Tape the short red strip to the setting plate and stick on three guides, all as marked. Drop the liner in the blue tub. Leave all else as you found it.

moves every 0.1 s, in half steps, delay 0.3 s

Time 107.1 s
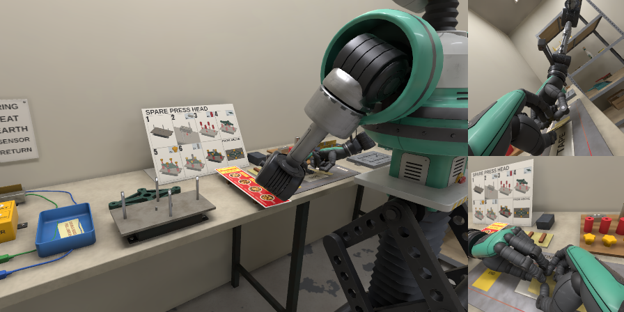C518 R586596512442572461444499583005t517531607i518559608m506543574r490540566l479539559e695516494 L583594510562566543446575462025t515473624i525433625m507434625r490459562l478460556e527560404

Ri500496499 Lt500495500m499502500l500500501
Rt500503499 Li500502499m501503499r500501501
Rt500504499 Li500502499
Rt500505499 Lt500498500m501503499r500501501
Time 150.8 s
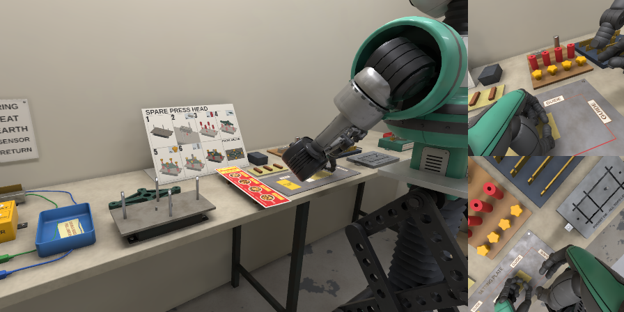C518 R622571539434557452547582533020t515529625i524564626m506564625r490540566l479539560e714500511 L602602523533591524558501418000t518464607i519448608m506457574r490460566l479461560e547556425

Rt500469501i496531501m499480465 Lt500495499
Rt500467498i494528498m499485456 Lt500498498i500502498
Ri495522496m500497470 Lt501496497i501505497m500500498r500500497l500500498
Rt500486496i495511496m501500485 Lm500500497l500500497
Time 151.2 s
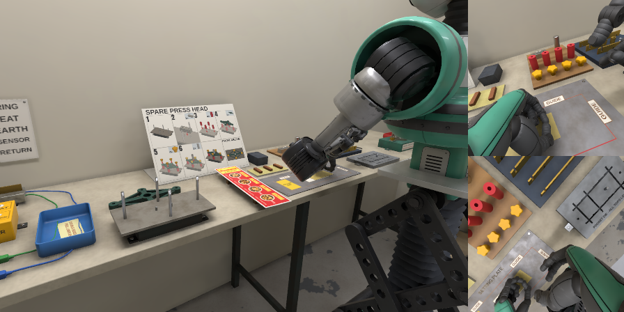C518 R622571539434557452547582533030t515519626i523577628m506553615r490540566l479539560e714500511 L602602523532591524558501418000t517461607i519448608m506457574r490460566l479461560e547556425

Rt500493498m501500494 Lm500500497r500500497
Ri498506498 Lm500500497r500500497l501500497
Lt500498498i500502498m500500497r500500497
Lt500499499i500501499m500500497l500500498
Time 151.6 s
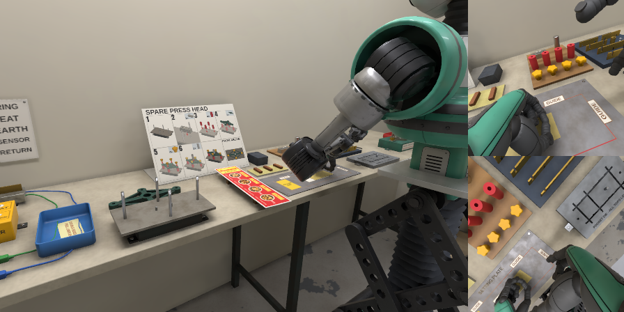C518 R622571539434557452547582533068t515489623i516601625m506544576r490540566l479539560e714500511 L602602523532591524558501418000t518460606i519449608m506457571r490460563l479461557e547556425

Lr500499498l500499498
R495500496504494498500t500510502i500494502 L501486498l500499499
R482500490513482498500t500516502i500489502 L500460497
R470500483520472498500t500516499i500488501 L495444496503504500500r500499500e477486502
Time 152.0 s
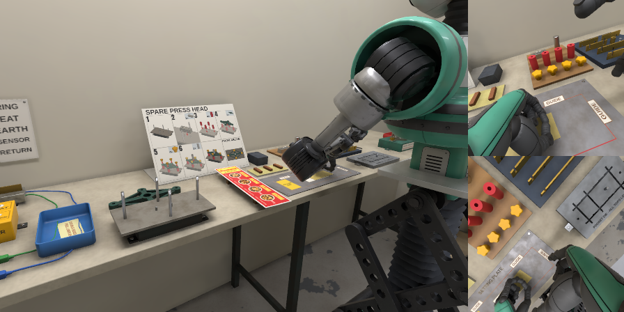C518 R622571539434557452547582533072t515488623i515605624m506543574r490540566l479539560e714500511 L602602523532591524558501418000t517461606i519449607m507457568r490460561l479461555e547556425

R466500479523470498500t500511495i500489498 L486446491509512502500e462482492
R465500476524470497500t500509489i500491492 L477460483513520503500
R466500479525468495500t501510484i500488485 L470472477517526504500
R466500479522468495500t501510487i501489484 L465478473520530507500
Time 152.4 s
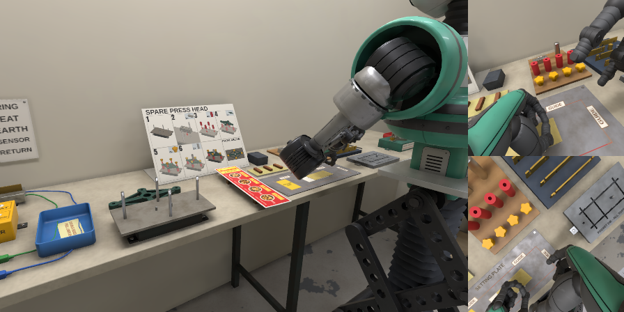C518 R619571536441562449542578547050t515504624i515593626m506543574r490540566l479539560e712500513 L601595523533591525556502417000t517461606i519449607m507457568r490459560l479460554e545555425

R467500477522468495500t500505492i501491489 L462480473522532508500
R467500477524468497500t500504497i500497496 L462480473522532508500
R467500477524468497500i499502500 L464482475522532505500
R467500477524470497500t501506499i500499499m500500499r500500499l500500499 L464482475522534505500
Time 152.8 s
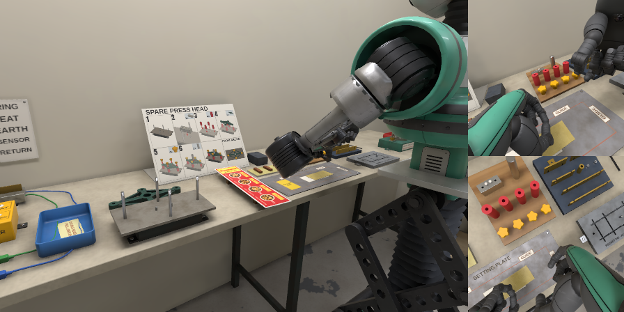C518 R612572532454572448532568566030t516516608i516578610m506543574r490540566l479539560e707500516 L595589518534589530540515410000t517461606i519449607m507457568r490458560l479460554e535552418

R467500477522470495500t500501500i500498500m500501500r500500499l501500500 L461480475522534505500t500499499
R467502477522468495500t500501500i500497499m500500499l500500499e466488516 L462480473520532507500
R467502477524468497500t500502499i501496499m500500497r500500498l500500498 L462482473522532508500
R468500476523468498500t500499500i500499500m500500501r500500501l500500501 L464482475520532507500
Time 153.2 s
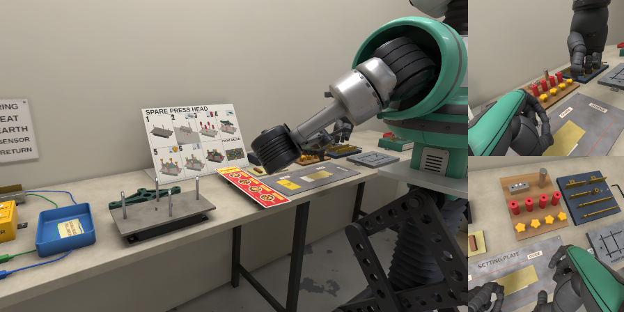C518 R606573528467582453517554582025t516520606i516577608m506543574r490540566l479539559e702499519 L588585513537586535518531407000t517461606i519449607m507457568r490458560l479460554e524545407

R468500476523468498500t500499500m500500501r500500501l500500501 L464480475522534505500
R468502476522470495500 L464480475522532505500
R468502476522470495500i500501500 L461482475523532507500
R467500474524468497500 L461482475522532508500
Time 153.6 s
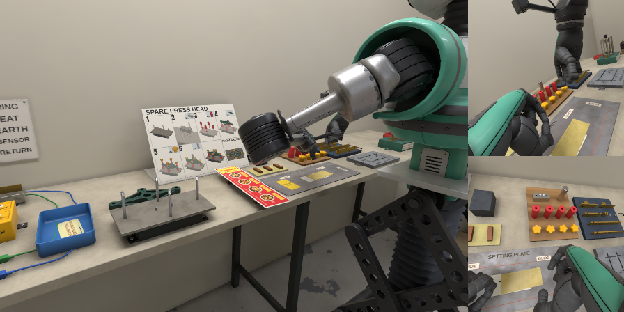C518 R600573523479589460498540591023t516521606i517573607m506544573r490540565l479539559e695498522 L580581508541582539496545411000t517461606i519449607m507457568r490458560l479460554e516537399

R468502476524468497500 L461480475520534507500
R468502476524468497500 L464480475520534507500
R470504477521470497500 L464480475520534507500
R470504477523468498500 L464482475520532507500
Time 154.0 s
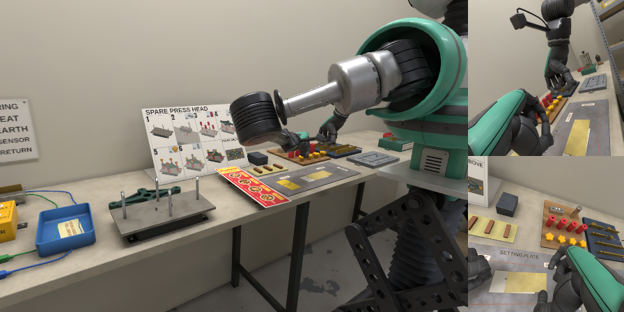C518 R594574519489595472479525594025t516519606i516574607m506544574r490540566l479539560e687497524 L573577503546578542474557422000t517461606i519449607m507457568r490458560l479460554e510525395

R472508477524468497500e462492505 L464482475520532507500
R476510479524468497500 L464482475520534507500e500492497
R479512482522470495500 L462480476520534507500e500494500
R483524483518476497500 L468486479516528506500
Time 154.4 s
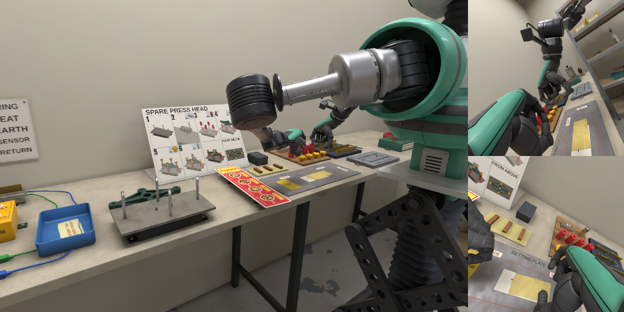C518 R588575514497599488456510589025t516519606i516574607m506544574r490540566l479539560e677497525 L565572498553573542454567442000t517461606i519449607m507457568r490458560l479460554e507516394

R483536486 L483490489t500498499
R486552488503496500500 L497496497503504500500
R492562494
R498568499e481536497
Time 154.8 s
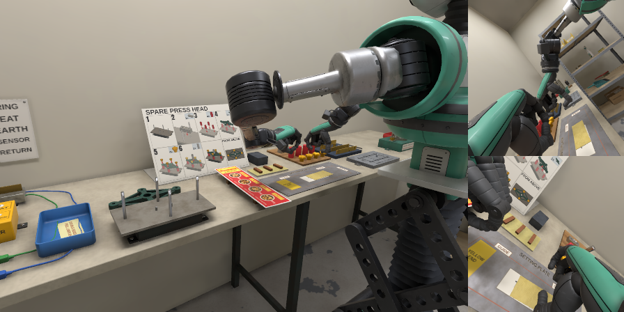C518 R584579512500600500442500582025t516519606i516574607m506544574r490540566l479539560e671497526 L559569493558571541442571459000t517461606i519449607m507457568r490458560l479460554e507515394

R500570500e483536496
R500558500e487530497 L500500500t501498499
R501532498e494518498
hold
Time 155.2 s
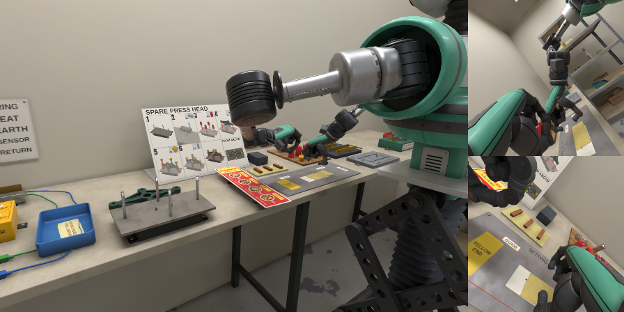C518 R582591511500600500442500581025t516519606i516574607m506544574r490540566l479539560e666504525 L559569494558570541442571459000t517461606i519449607m507457568r490458560l479460554e507515394

hold
hold
R500500500
Lt500501504i500498504m500500504
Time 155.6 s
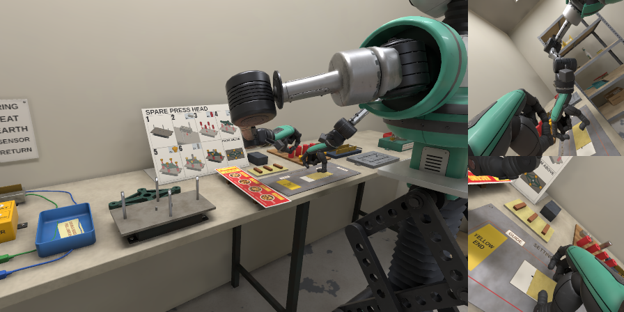C518 R583597510500600500442500581025t516519606i516574607m506544574r490540566l479539560e664508525 L559569494558570541442571459000t518461606i519449607m507457568r490458560l479460554e507515394

Lt500511512i497481516m499501518r500500501l500500501
Lt499533519i500463519m498479547r500500502l500500502
Lt497541514i504455512m497449552r500500503
Lt499536507i503465502m499439538r499499503
Lt500521500i505483499m502460513r500500502l500500502
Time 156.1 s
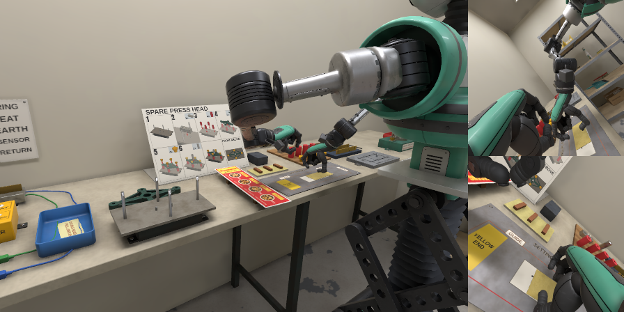C518 R583597510500600500442500581025t516519606i516574607m506544574r490540566l479539560e664508525 L559569494558570541442571459013t518472618i517431623m506458588r490459561l479460555e507515394

Lt500511498i503493498m502481500r500500502
Lt499506498i503496499m502491499
Lr500501501l500500501
Lr500501501l500501501
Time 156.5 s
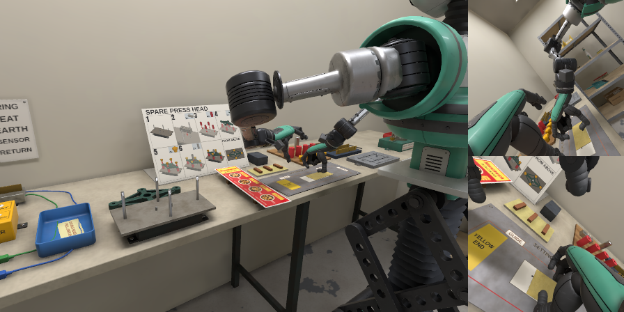C518 R583597510500600500442500581025t516519606i516574607m506544574r490540566l479539560e664508525 L559569494558570541442571459095t516509624i523398625m506400626r490458564l478460557e507515394

Lm500499500
Lr500501501
Ll501500501
Ll501500501
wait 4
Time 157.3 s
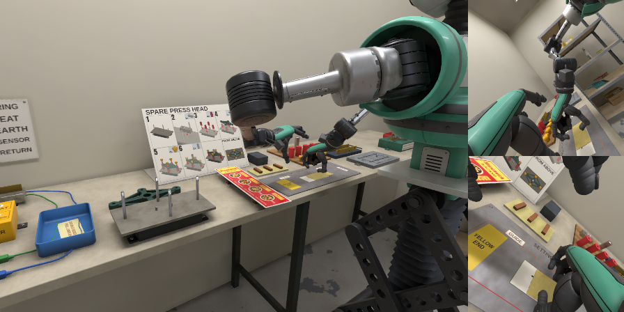C518 R583597510500600500442500581025t516519606i516574607m506544574r490540566l479539560e664508525 L559569494558570541442571459096t515512623i524394624m506393625r490460566l479461560e507515394

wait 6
R500510500t499496501i499504501 Lt500490502i500504501m500504500
R501520498t499494503i499506503 Lt500485502i500510501m500510500
R500524497 Lt500483501i500512501m500512500
R500520497 Lt500488500i500512500m500512500
R500514500 Lt500489500i500512500m500512500
R502508501 Lt500487500i500512500m500512500
Lt500484500i500512500m500512500
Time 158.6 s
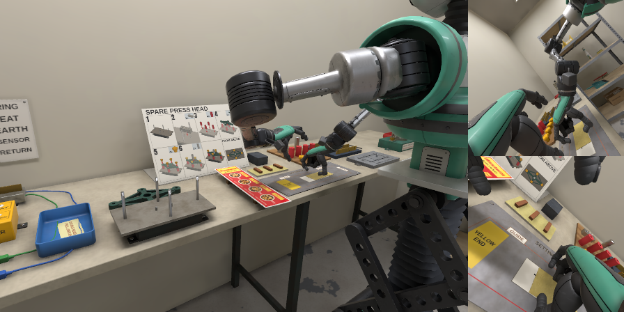C518 R583600510500600500442500581032t515514609i515580610m506544574r490540566l479539560e664510524 L559569494558570541442571459081t515499625i524403625m506402625r490460566l479461560e507515394

Lt500487500i500512500m500512500
Lt500490500i500512500m500512500
Lt500491500i500512500m500512500
Lt500498500i500508500m500512500
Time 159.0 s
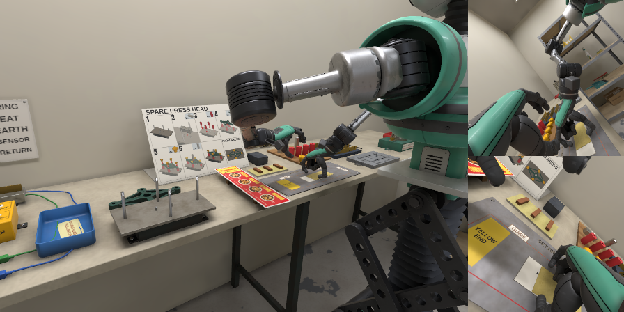C518 R583602510500600500442500581033t515514609i515580610m506544574r490540566l479539560e664511524 L559569494558570541442571459047t515481624i524420625m506418625r490460566l479461560e507515394

Lt500497500i500506500m500505500
Lt500500499i500501500m500501500
Lt500494499i500503499m500501499r500500499l500500499
R500504500 Lt500500499i500501500m500501500r500499500l500501500
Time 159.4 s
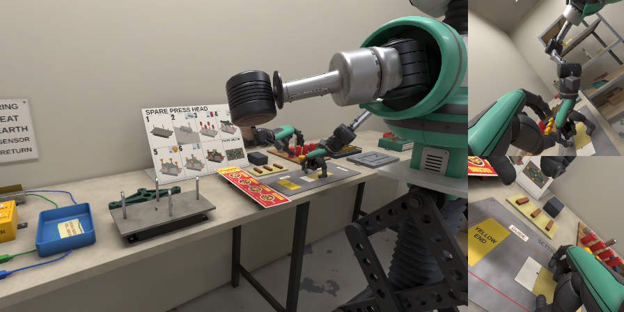C518 R583602510500600500442500581033t515514609i515580610m506544574r490540566l479539560e664511524 L559569494558570541442571459026t515473625i524432626m506431625r490460566l479461560e507515394

R500508500 Lt500496499i500503499m500503499r500500499l500500499
R500510500 Lt500496499i499503499m500503499r500500497l500500497
R500508500 Li499503499r500500497l501500497
Lr500500497l501500497
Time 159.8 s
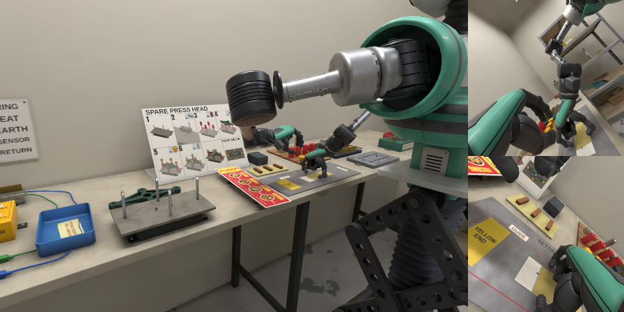C518 R583603510500600500442500581033t515514609i515580610m506544574r490540566l479539560e663511524 L559569494558570541442571459021t515470624i524435625m506434625r490460566l479461559e507515394

R500502500 Lt500504501i501498501m500499501r500500503l500500503
Lt500502501i501498501m500499501r500500503l500500503
Lt500504501
Lt500502501
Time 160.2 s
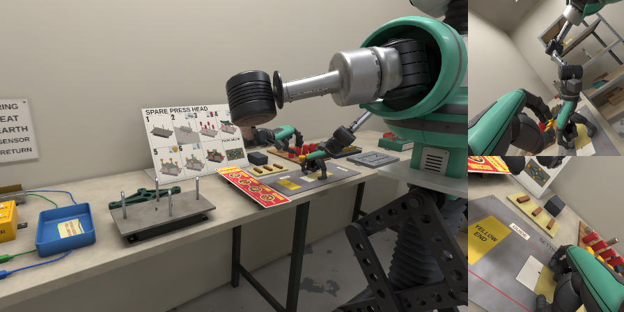C518 R582604510500600500442500581033t515514609i515580610m506544574r490540566l479539560e663512524 L559569494558570541442571459014t515466623i523438624m506437624r490460562l479461556e507515394

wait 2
R501504498502500501500t501505497i501495497
hold
R500504500t501505498
R500502500t501503499i500502500
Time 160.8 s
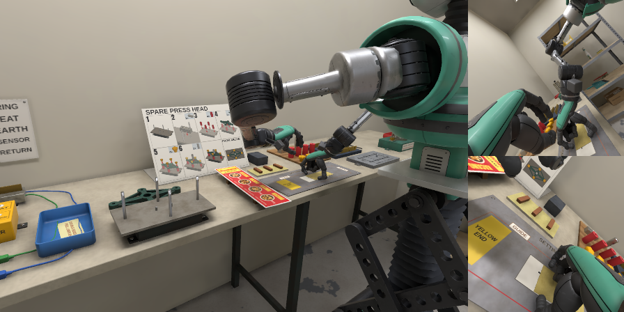C518 R582604510500600500442500581033t515513609i515580610m506544574r490540566l479539560e663513524 L559569494558570541442571459020t515471624i524436625m506436625r490460566l479461559e507515394

R500502500t500503499i500497499r500500499l500500499
Rt500505499i500495499m500500497r500500497l501500497
R499502502
Rm500500497r500500497
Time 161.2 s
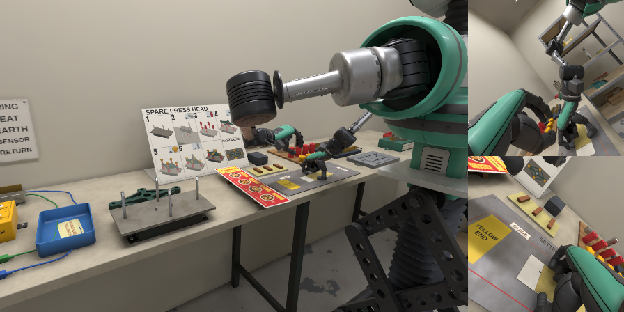C518 R583605510499600501442499581028t516517607i516577607m506544574r490540566l479539560e663513524 L559569494558570541442571459020t515471624i524436625m506436625r490460566l479461559e507515394

Ri501495499m500500497r500500497l500500498
Rm500500497l500500498
Rm500500497r500500497l500500498
R499500502499500502500m500500497r500500497l500501498
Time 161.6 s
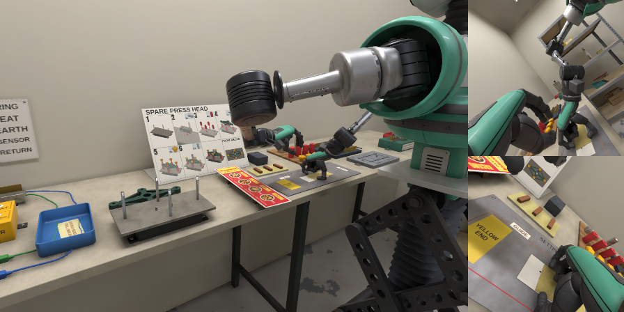C518 R583605510499600501442499581028t516517607i516578607m506544571r490540563l479539557e663513524 L559569493558570541442571459020t515471624i524436625m506436625r490460566l479461559e507515394

R500498503496500505500
R500494503494500510500m500500497r500501498l500501498e519494503
R502490504490500515500t501505499m500501498
R502490504490500515500t501506499i500498500l500501499
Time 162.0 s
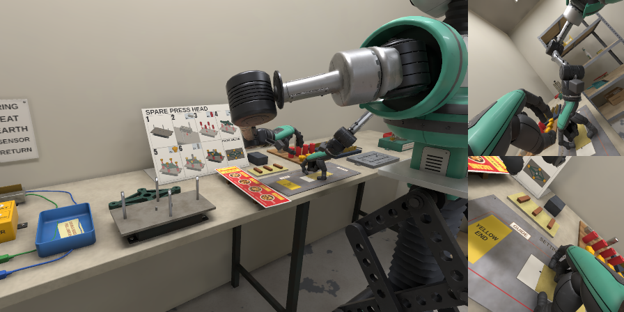C518 R583605510498600500442499582026t516518607i517574607m506544567r490540559l479540554e664513524 L559569493558570541442571459020t515471624i524436625m506436625r490460566l479461559e507515394

Rr499502499
R500498500t500499500i500499501m500499510r500499508l500498507
R498498499t500501500i500496501r500499508
Rt500503500
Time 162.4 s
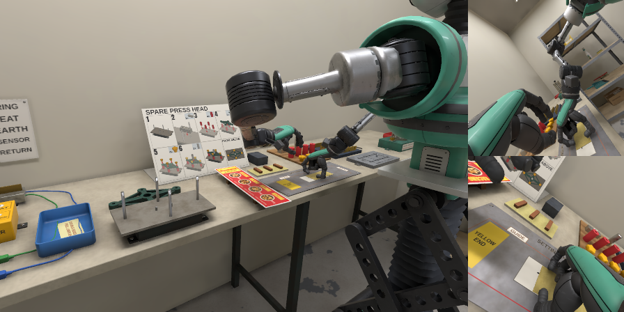C518 R583603510490599494442499582020t517523606i517571606m506545565r490541558l478541552e669512524 L559569494558570541442571459020t515471624i524436625m506436625r490460566l479461559e507515394

R500500500i500496500
Rt501504500i501495500
hold
R500500497i501495500
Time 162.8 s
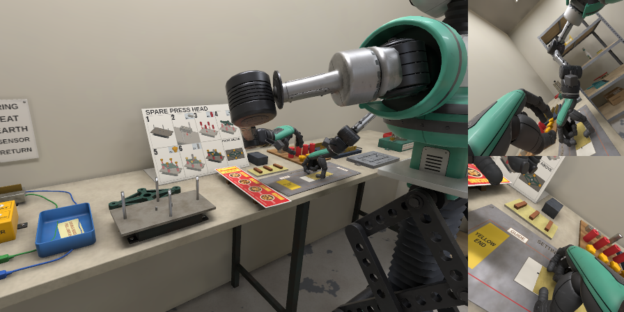C518 R582603510490599494442499582015t517525606i517568607m506543574r490540566l478539559e669512524 L559569494558570541442571459020t515471624i524436625m506436625r490460566l479461559e507515394

Rt500502500i500495500
R498498499t500502500i500495500
Rt500503500i500495500
Rt500504500i500495500
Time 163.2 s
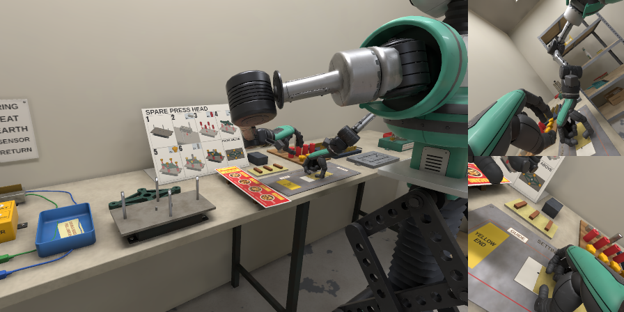C518 R583604510490599494442499582010t518528606i518563607m506543575r490540566l478539560e669513524 L559569494558570541442571459020t515471624i524436625m506436625r490460566l479461559e507515394

Rt500504500i501495500
Rt500504500i501495500
Rt500504500i501495500
Ri500496500
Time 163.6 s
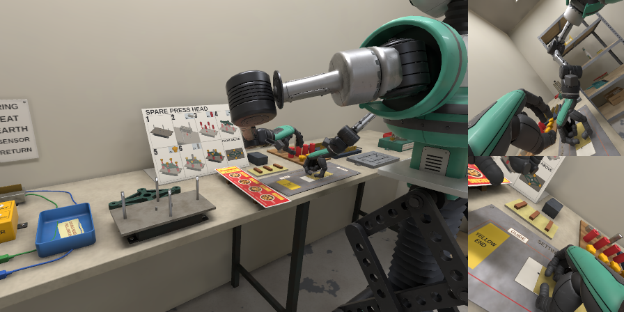C518 R582603510490599494442499582003t517532606i518557608m506543575r490540566l478539560e669512524 L559569494558570541442571459020t515471624i524436625m506436625r490460566l479461559e507515394

Rt500503500i500497500
R500500500503500497500t500497500i499509500
R500498497515500489500t500491501i498515499
R498498496520500486500t499486500i498519499
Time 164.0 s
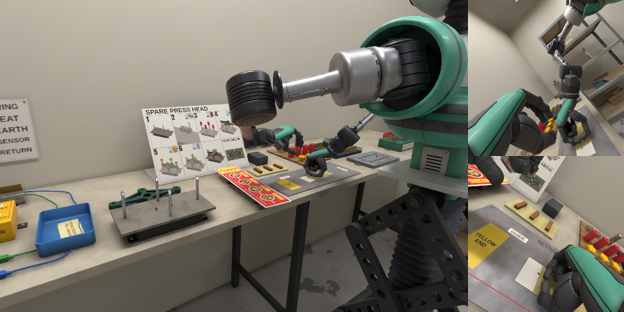C518 R582603510490599494442499582000t518536606i519552608m506543575r490540566l478539560e669512524 L559569494558570541442571459020t515471624i524436625m506436625r490460566l479461559e507515394

R498498496515500489500t498485501i497518500
Rt498489501i498512500
Rt498493500
hold
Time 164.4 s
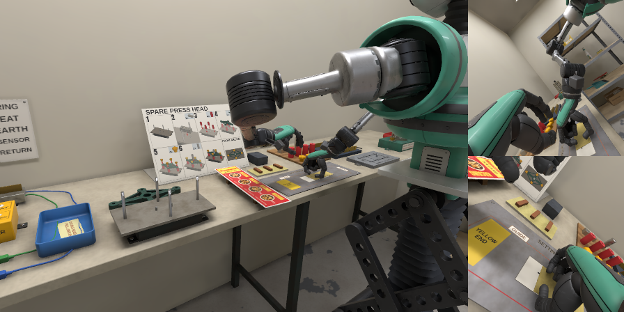C518 R582603510496600503442496581015t517526607i517568607m506544575r490540566l478539560e665513524 L559569494558570541442571459020t515471624i524436625m506436625r490460566l479461559e507515394

Rt500498499
Rt501499500
hold
R500500497
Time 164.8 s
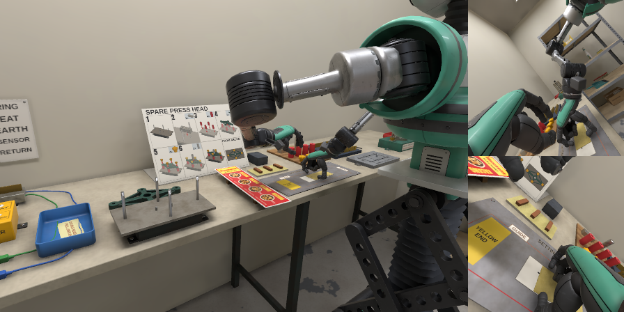C518 R583603510497600504442495581028t515517607i516577607m506544575r490540566l478539560e663513524 L559569494558570541442571459020t515471624i524436625m506436625r490460566l479461559e507515394

R500500494
R498502493
R498506496
hold
R501506498
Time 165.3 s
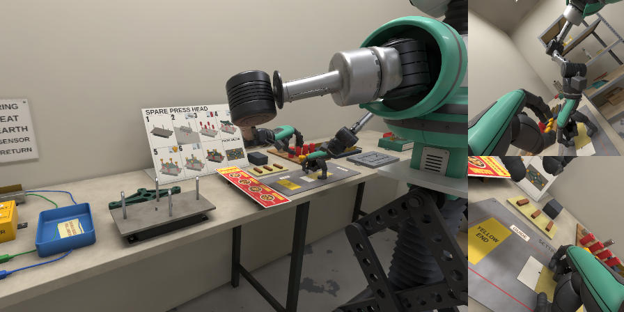C518 R582603509497600504442496581029t516516607i516577607m506544575r490540566l478539560e663513524 L559569494558570541442571459020t515471624i524436625m506436625r490460566l479461559e507515394

hold
R501504498
hold
hold
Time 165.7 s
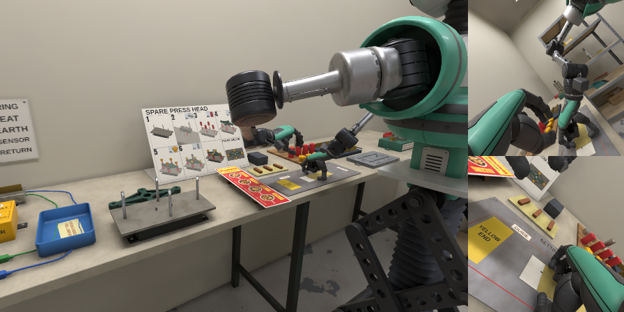C518 R582605509497600504442496581029t516516607i516577607m506544575r490540566l478539560e663514523 L559569494558570541442571459020t515471624i524436625m506436625r490460566l479461559e507515394

R499502504
R498502506
R498502509
R498502506
R498504506
R498504506
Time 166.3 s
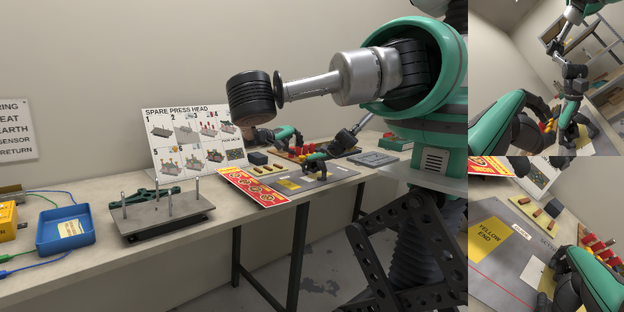C518 R582605509498600503442496581029t516516607i516577607m506544575r490540566l478539560e663514523 L559569493558570541442571459020t515471624i524436625m506436625r490460566l479461559e507515394

hold
hold
Rt500501499
hold
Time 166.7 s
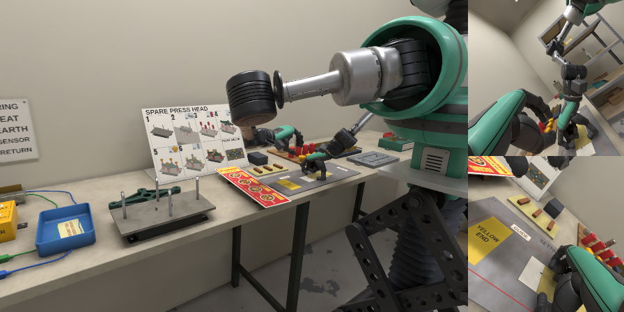C518 R582605510498600503442496581029t516516607i516577607m506544575r490540566l478539560e663514523 L559569493558570541442571459020t515471624i524436625m506436625r490460566l479461559e507515394

hold
R498502506
R496502507
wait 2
R496504507e493496499
R495504509
hold
Rt500502499
hold
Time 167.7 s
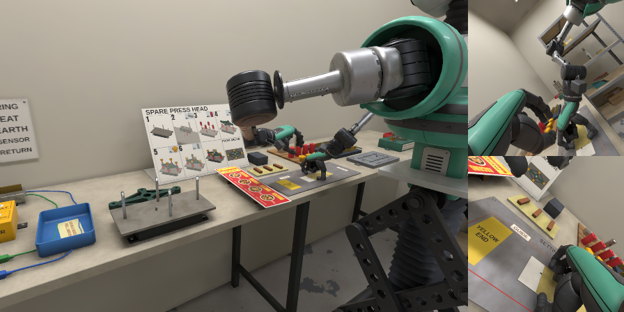C518 R582605510498600503442496581029t516516607i516577607m506544575r490540566l478539560e662514523 L559569493558570541442571459020t515471624i524436625m506436625r490460566l479461559e507515394

hold
R495504509
R494504510t500503499
hold
hold
R494502510
R494500510t501504499
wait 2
R494498510
hold
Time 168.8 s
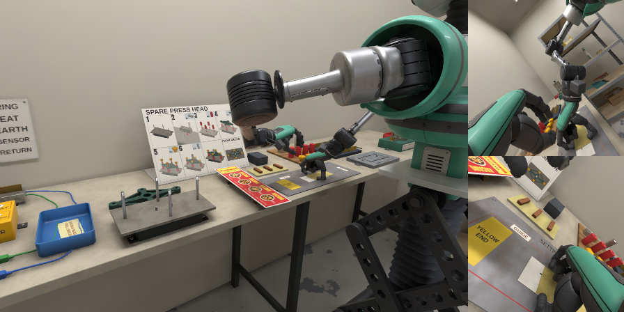C518 R582604510498600503442496581030t516515608i516577607m506544575r490540566l478539560e662513523 L559569493558570541442571460020t515471624i524436625m506436625r490460566l479461559e507515394

Rt500505498
Rt500505497
hold
Rt500506497
hold
R494496510
Rt500505497
R493494512
Rt499505496
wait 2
